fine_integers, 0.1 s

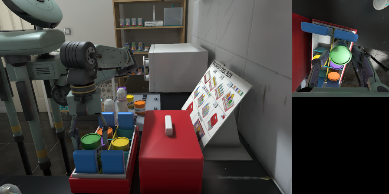R 404 -468 129, 0 0 -100, -100 -4 0, 67. Base. Camera 514 -997 451, 10 93 -35, 99 -12 -3
40408,-46770,12892,22632,-21734,-3,6721,0,0,0

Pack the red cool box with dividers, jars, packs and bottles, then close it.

40318,-46728,13392,22625,-21732,1,6712,-22,5,0
